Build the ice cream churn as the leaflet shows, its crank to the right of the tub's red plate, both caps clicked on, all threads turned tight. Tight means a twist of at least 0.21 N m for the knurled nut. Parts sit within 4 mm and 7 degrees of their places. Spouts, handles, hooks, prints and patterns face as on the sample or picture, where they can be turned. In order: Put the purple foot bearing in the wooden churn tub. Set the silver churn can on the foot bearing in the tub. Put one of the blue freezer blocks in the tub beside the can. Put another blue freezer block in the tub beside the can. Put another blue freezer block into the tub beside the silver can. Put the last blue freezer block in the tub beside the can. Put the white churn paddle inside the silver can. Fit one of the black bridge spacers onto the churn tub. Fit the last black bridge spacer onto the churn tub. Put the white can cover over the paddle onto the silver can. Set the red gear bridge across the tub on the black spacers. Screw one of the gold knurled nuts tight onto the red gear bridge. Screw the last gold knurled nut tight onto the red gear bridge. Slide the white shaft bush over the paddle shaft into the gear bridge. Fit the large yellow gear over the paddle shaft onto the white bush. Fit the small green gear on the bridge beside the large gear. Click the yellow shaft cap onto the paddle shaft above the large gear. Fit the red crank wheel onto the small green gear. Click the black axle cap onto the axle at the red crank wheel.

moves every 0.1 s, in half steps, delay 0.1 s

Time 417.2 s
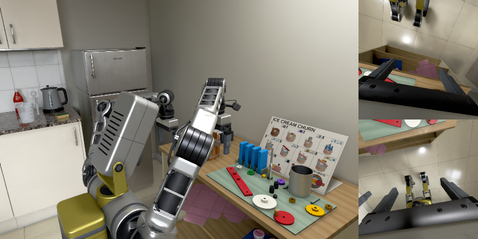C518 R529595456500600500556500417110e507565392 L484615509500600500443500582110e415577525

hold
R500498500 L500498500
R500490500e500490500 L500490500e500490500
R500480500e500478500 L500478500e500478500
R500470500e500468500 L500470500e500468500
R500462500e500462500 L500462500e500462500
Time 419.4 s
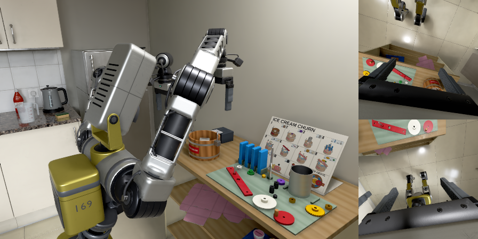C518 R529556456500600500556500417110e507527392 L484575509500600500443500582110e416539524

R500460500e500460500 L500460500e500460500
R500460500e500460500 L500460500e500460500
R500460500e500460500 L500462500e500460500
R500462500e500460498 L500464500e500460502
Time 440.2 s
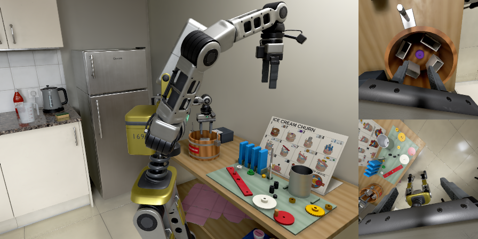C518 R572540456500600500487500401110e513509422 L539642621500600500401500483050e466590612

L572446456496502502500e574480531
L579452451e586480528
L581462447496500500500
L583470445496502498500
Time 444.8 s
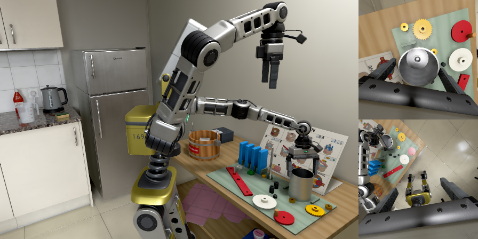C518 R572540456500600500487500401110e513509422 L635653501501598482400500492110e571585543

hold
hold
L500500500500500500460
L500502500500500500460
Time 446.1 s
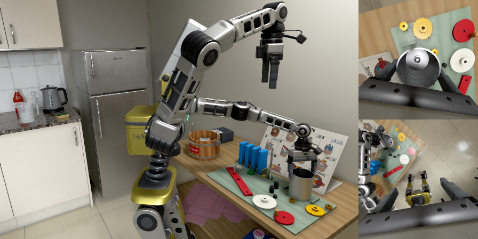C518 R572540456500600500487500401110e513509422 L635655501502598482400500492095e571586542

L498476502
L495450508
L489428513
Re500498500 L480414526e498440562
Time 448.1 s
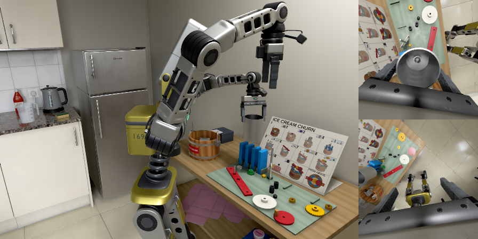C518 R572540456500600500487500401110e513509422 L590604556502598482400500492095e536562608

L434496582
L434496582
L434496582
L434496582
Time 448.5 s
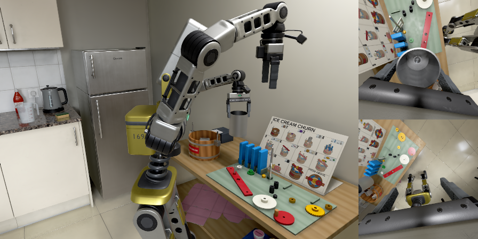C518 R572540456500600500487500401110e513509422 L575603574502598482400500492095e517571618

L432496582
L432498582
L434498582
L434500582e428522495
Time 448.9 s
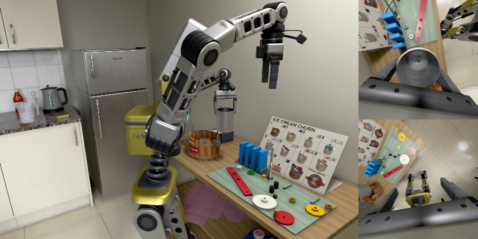C518 R572540456500600500487500401110e513509422 L560603592502598482400500492095e500581620

L434504580e418500493
L437516577e417490488
L441530573e419480485
L448546566e423470481
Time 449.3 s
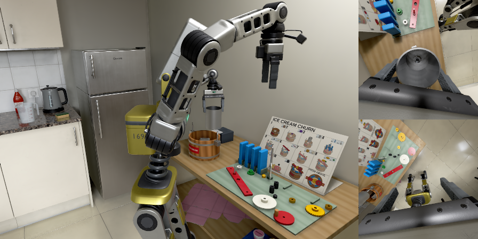C518 R572540456500600500487500401110e513509422 L546606609502598482400500492095e482583619

L453558556e432462478
L464568543e448458479
L475572532e471474487
L486568517
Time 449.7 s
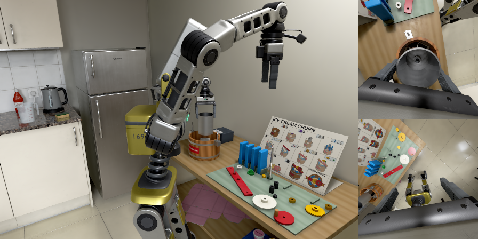C518 R572540456500600500487500401110e513509422 L537621621502598482400500492095e467576614

L493560505
L498542500
L500524498
L500510498
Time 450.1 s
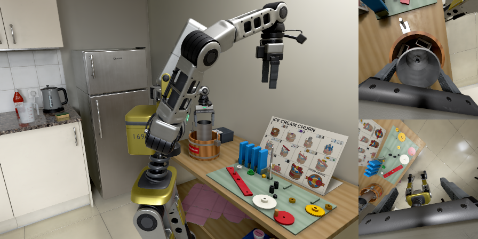C518 R572540456500600500487500401110e513509422 L536633622501598482400500492095e465575613

hold
hold
L500496500
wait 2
L500500500
L500504502
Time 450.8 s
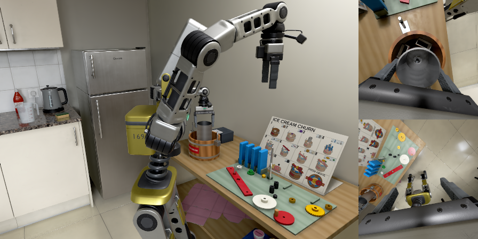C518 R572540456500600500487500401110e513509422 L536634622501598482400500492095e465575613

L500510502
L498516502498500498500
L498522502
L500530502
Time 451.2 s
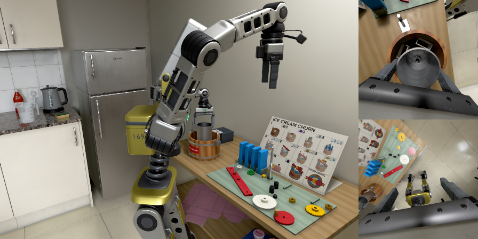C518 R572540456500600500487500401110e513509422 L536636623502598482400501492095e465575613

L500542500e506508505
L500548500e506510505
Re500502502 L500544500e508510505
L500536500
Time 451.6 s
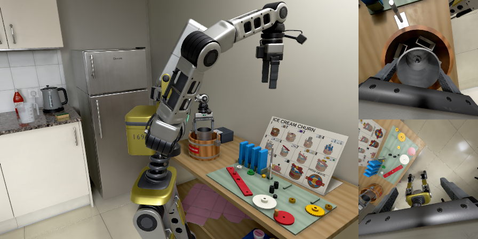C518 R572540456500600500487500401110e513510422 L536646623502598482400501492095e466577614

L500520500
L500508500
hold
hold
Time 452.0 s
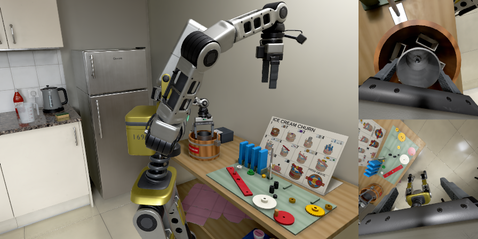C518 R572540456500600500487500401110e513510422 L536652623502598482400501492095e467578614

hold
L500500498500500500514
hold
L498500500
hold
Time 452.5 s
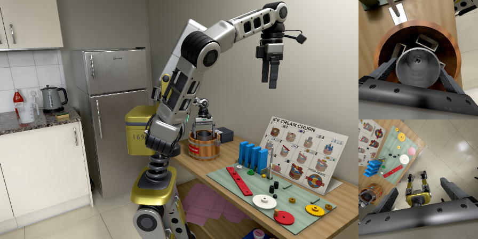C518 R572540455500600500487500401110e513510422 L536652623502598482400501492109e468578614

L500494500
L500482500
L502464498
L507446493500498500500
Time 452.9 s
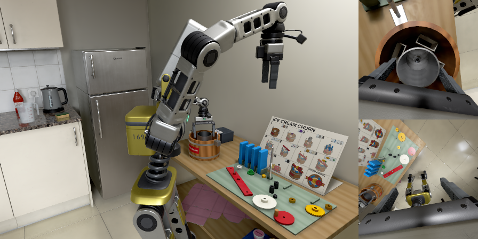C518 R572540456500600500487500401110e513510422 L536650623502598482400501492109e467577614

L518438482502496502500e502496502
L535438467502494502500e517502510
L554448453504490500500
L568462440504488500500
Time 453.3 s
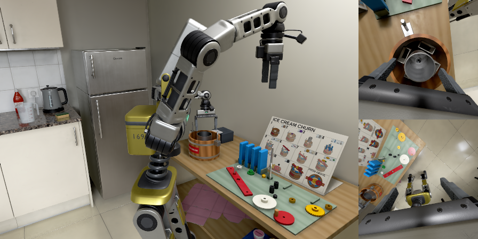C518 R572540456500600500487500401110e513509422 L540637619502598483401500489109e468576615

L574470432504486500500
L577474431506486503500
L577482429506486503460
L579490429504484500500
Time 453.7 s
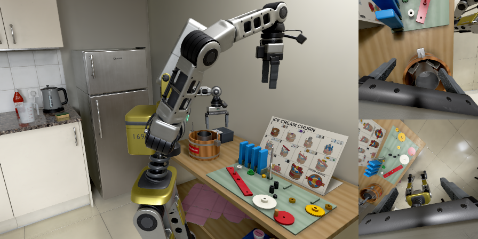C518 R572540456500600500487500401110e513509422 L556629604503599487402500479109e483575619

L579500429504484500500
L579508429506484501500
L579512427506486501500
L579514429504486502500
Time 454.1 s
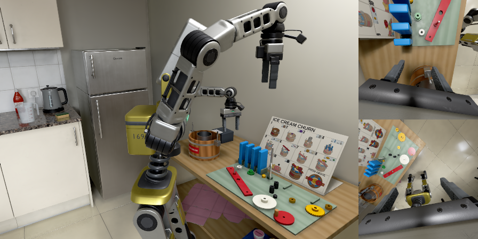C518 R572540456500600500487500401110e513509422 L573629588503600492405500468069e505576620

L579514429504484502500
L579514429506484501500e606502461
L577516429506486501500e601498453
L577516429504486502500
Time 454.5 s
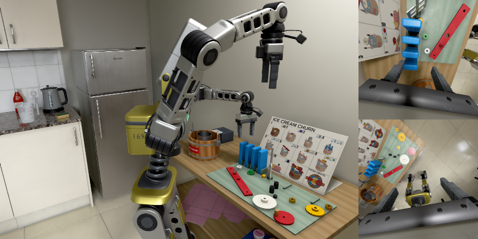C518 R572540456500600500487500401110e513509422 L591632572501600496410500457069e529577613

L568518436504486502500
L555522449504490500500
L535522467502494500500
L520518482500496500500
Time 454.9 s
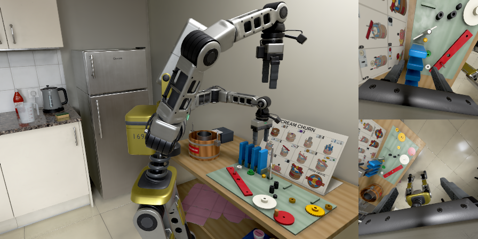C518 R572540455500600500487500401110e513509422 L606636558500600500414500448069e548579601

L509512493
hold
hold
hold
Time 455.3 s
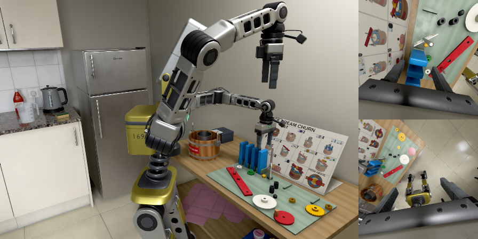C518 R572540456500600500487500401110e513509422 L608639555500600500415500447069e551580598

L500504500
L500512500
L500524502
L498532502
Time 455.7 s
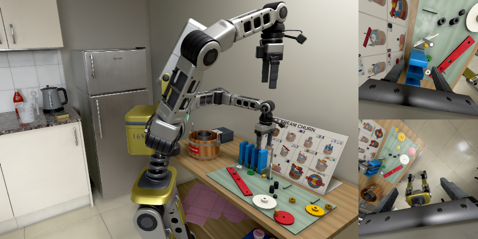C518 R572540456500600500487500401110e513509422 L608641555500600500415500447069e550580598

L498536502
L498534502
L500526500
L500516500
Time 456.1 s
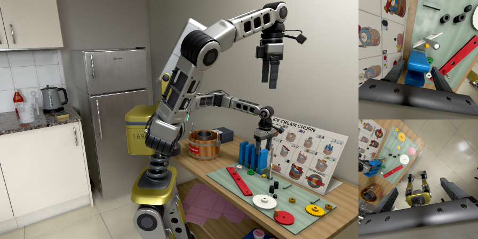C518 R572540456500600500487500401110e513509422 L608649556500600500415500447069e550583598

hold
hold
L500500500500498500460
L500500500500498500460
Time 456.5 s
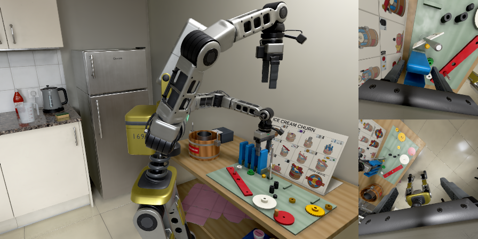C518 R572540456500600500487500401110e513509422 L608650556500600500415500447065e550584598

L500502500500500500460
L500502500500500500490
L500502500500500500490
L500502500500500500490
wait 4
L500490500
L500476500
L502448500
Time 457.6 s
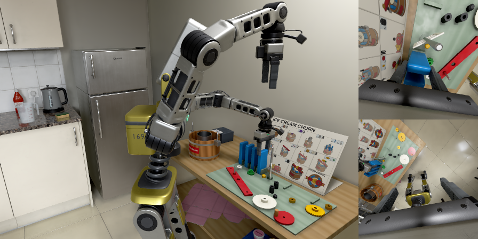C518 R572540456500600500487500401110e513509422 L608650556499600500416499446054e550584598

L500426502
L498408502
L496400504500498500500
L493400507500496500500
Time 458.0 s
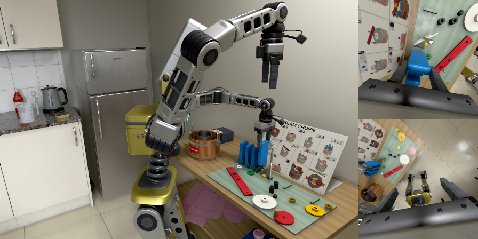C518 R572540456500600500487500401110e513509422 L608634556500600500416500446054e550579599

L487406515500494500500e491462507
L475422528500490500500
L464442541500486500500
L451468558500478500500
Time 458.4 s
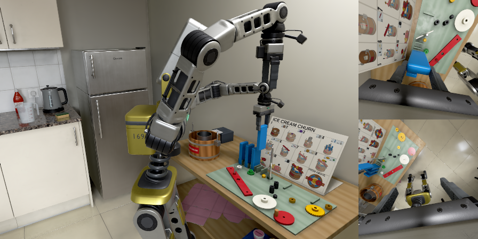C518 R572540455500600500487500401110e513509422 L605614560500600500419500442054e547571602

L440486569500472500500
L435496576500470500500
L433498578500470502500
L433500578500470502500
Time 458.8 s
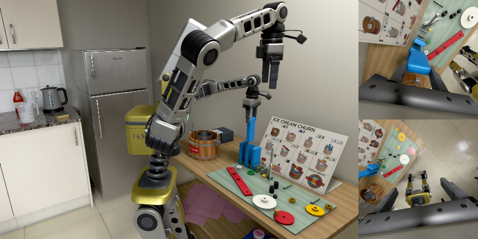C518 R572540456500600500487500401110e513509422 L592610574501600500432500427054e532572612

L433500576502470500500
L431500578502470500500
L431500578500470502500
L433500578500470502500
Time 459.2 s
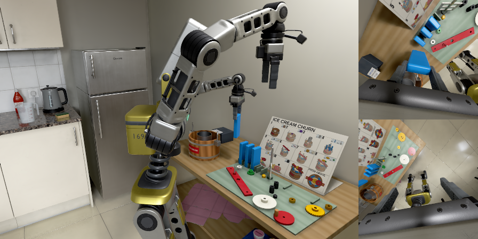C518 R572540456500600500487500401110e513509422 L577610592500600500450500413054e513574619

L433500576500470500500e419516503
L435502576500472500500e420520499
L437504573500472500500e426510497
L446510561500476500500e436494494
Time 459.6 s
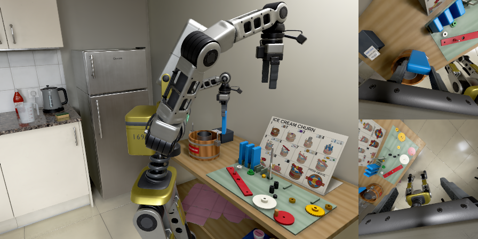C518 R572540455500600500487500401110e513510422 L562610609500600500471500404054e494578621

L460514547502482502500e450486495
L477514528502490500500e470488495
L491512513500496500500e484496497
L496506504e494500499
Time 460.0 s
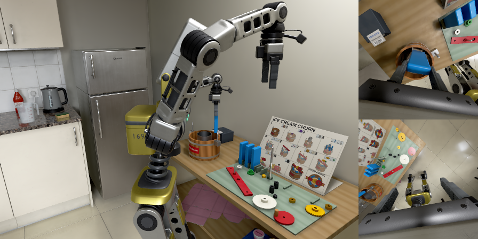C518 R572540456500600500487500401110e513509422 L553613620500600500485500401054e483576619

Le498500500
hold
hold
L500504498
L500510498
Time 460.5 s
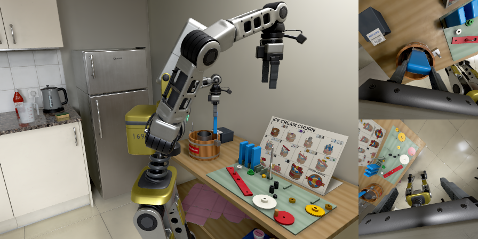C518 R572540456500600500487500401110e513509422 L552614621500600500486500401054e482576619

L500524498
L498538498
L498548500
L500552500
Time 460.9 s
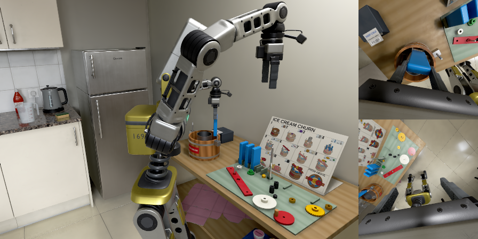C518 R572540456500600500487500401110e513509422 L552619620500600500486500401054e481576619

L500548500
L500540500
L500530500
L500520500
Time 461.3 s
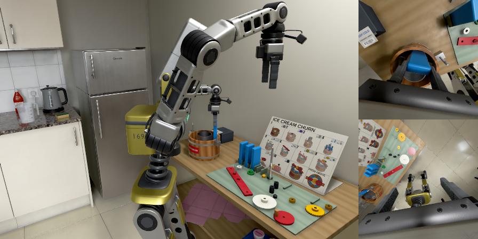C518 R572540456500600500487500401110e513509422 L552630620500600500486500401054e480575619

L500510500
L500504500
L500502500
hold
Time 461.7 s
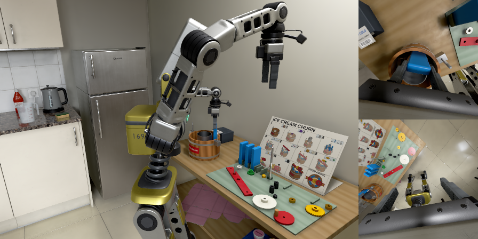C518 R572540456500600500487500401110e513509422 L552633620500600500486500401054e480575619

hold
hold
L500506500
L500514500
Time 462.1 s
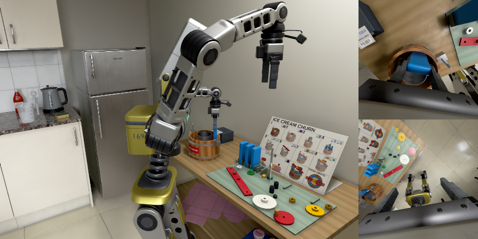C518 R572540456500600500487500401110e513509422 L552634620500600500486500401054e480575619

L500528500e500508502
L500540500
L500544500
L500544500
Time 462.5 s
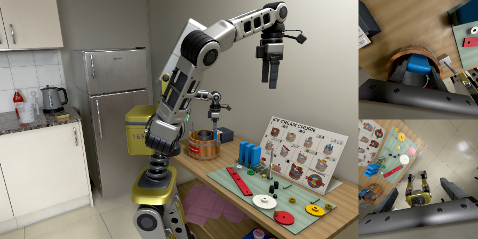C518 R572540456500600500487500401110e513509422 L552641620500600500486500401054e481576619

L500536500
L500528500
L500516500
L500506500
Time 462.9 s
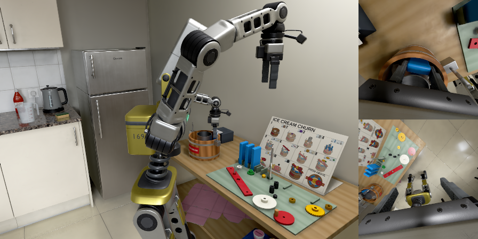C518 R572540456500600500487500401110e513509422 L552649620500600500486500401054e482575619

hold
hold
L500502500500500500510
L500502498500500500507
hold
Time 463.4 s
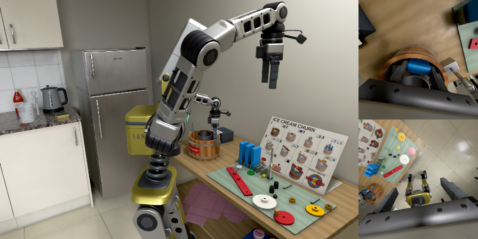C518 R572540456500600500487500401110e513509422 L552649620500600500486500401065e482575619

L500500500
L500498500
L500488500
L500474500
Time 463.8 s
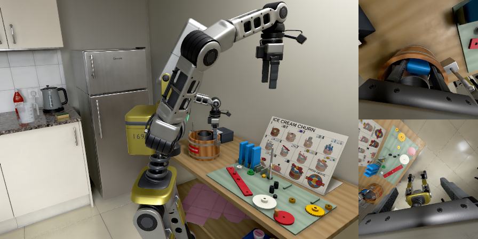C518 R572540456500600500487500401110e513509422 L552649620500600500486500401061e483575619

L502452496
L509434491500504500500e496506500
L520428478500512500500e512510505
L536432461500518500500
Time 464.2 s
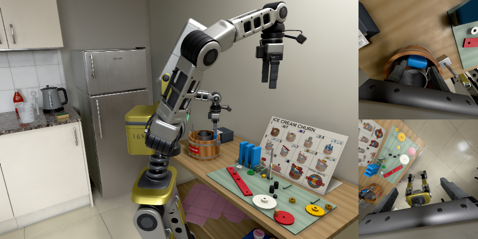C518 R572540456500600500487500401110e513509422 L553639619500600500485500401061e481576619

L551452444500524502500
L562476431500530502508
L569496424500534500500
L571508422500536500500
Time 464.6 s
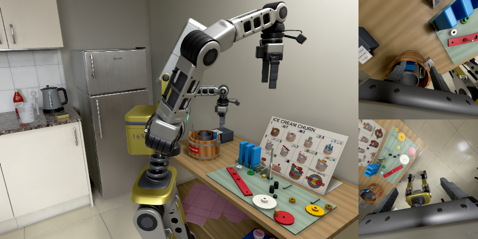C518 R572540456500600500487500401110e513509422 L564628608500600500467500406070e493576620

L574514420500536500500
L574516420500536500500
L574516420498536498500
L572516420498536498500
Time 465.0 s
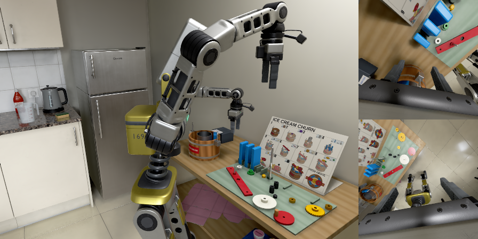C518 R572540456500600500487500401110e513509422 L580631590499600500442500419069e514576619

L569516422500536500500
L569516426500534500500e588500460
L558520437500528498500
L545522452500522498500
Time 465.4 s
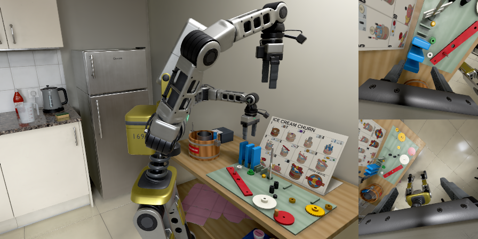C518 R572540456500600500487500401110e513509422 L595635572499600500422499437069e535577611

L525522472500512500500
L511516487500506498500
L504508496
hold
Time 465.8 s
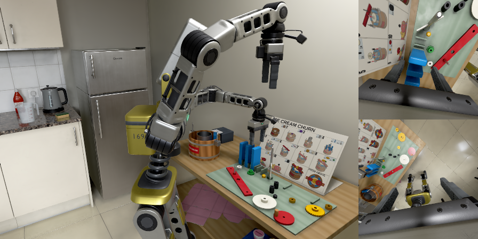C518 R572540456500600500487500401110e513509422 L602639565500600500415500447069e542579605

hold
L500506502
L500512502
L500522502500502500500
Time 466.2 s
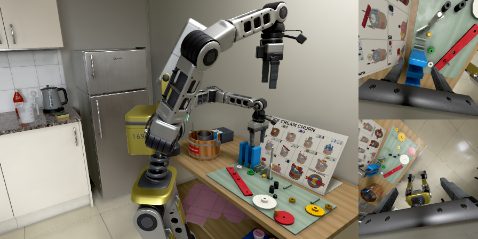C518 R572540456500600500487500401110e513509422 L602640565500600500415500447069e542579605

L500532502500504500500
L498536502500506502500
L500534500
L500526500500504500500
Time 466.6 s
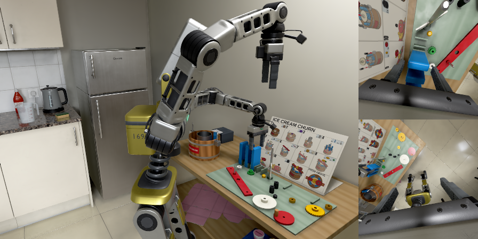C518 R572540456500600500487500401110e513509422 L602647565500600500414500450069e543581605

L500516500
hold
hold
L500500500500500500460
